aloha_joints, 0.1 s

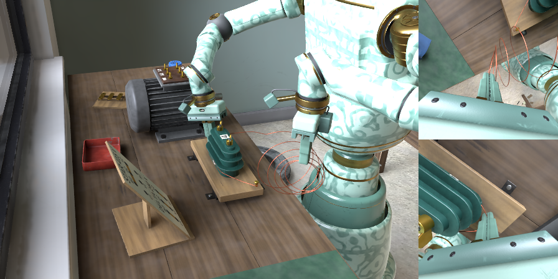R joints 73 33 -88 97 104 -87 42, 441 -95 50, -13 21 -97, 70 -67 -24, 0. L joints 75 72 -70 138 122 -115 -118, 344 282 199, 0 0 -100, -65 -76 1, 1. Torso joints 293. Base. Camera 788 1015 716, -25 -83 -49, -96 29 0
[1.317, 1.250, -1.218, 2.403, 2.124, -2.004, -2.058, 0.01, 1.269, 0.571, -1.533, 1.688, 1.818, -1.512, 0.730, 0.00, 0.293, 0.000, 0.000, 0.000]

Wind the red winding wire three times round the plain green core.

[1.291, 1.214, -1.186, 2.287, 2.103, -2.017, -2.314, 0.00, 1.271, 0.577, -1.536, 1.693, 1.823, -1.519, 0.735, 0.00, 0.293, 0.000, 0.000, 0.000]
